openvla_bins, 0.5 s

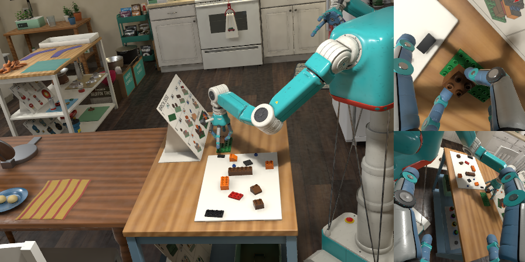R 578 -444 1802, -42 81 -40, -66 3 75, 126, tips 0 -73 123, 72 0 123, 0 72 123, -72 0 123. L 108 31 1798, 7 88 47, -97 -4 23, 25, tips 0 18 123, 76 0 122, 0 -21 123, -75 0 122. Base. Camera 912, -14 -88 -45

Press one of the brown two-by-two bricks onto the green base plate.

128 128 128 128 128 128 255 128 128 128 128 128 128 128 128 128 128 128 128 134 138 148 122 117 114 22 128 128 128 128 128 128 128 128 128 128 128 128 128 128 128
